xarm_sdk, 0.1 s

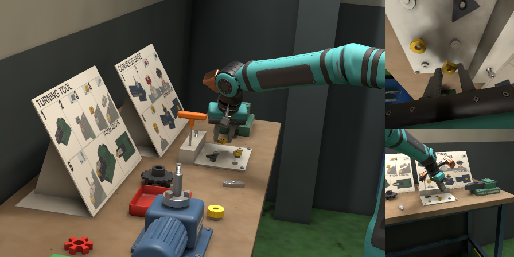R 575 -288 52, 17 -38 -91, 91 41 0, 32. Camera 85 1523 643, 30 -91 -29, -94 -33 7
arm.set_servo_cartesian([575.1, -288.0, 51.6, 180.0, 24.5, 114.4])
arm.set_gripper_position(248)

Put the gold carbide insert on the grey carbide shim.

arm.set_servo_cartesian([575.6, -288.0, 57.6, 180.0, 24.4, 114.4])
arm.set_gripper_position(173)
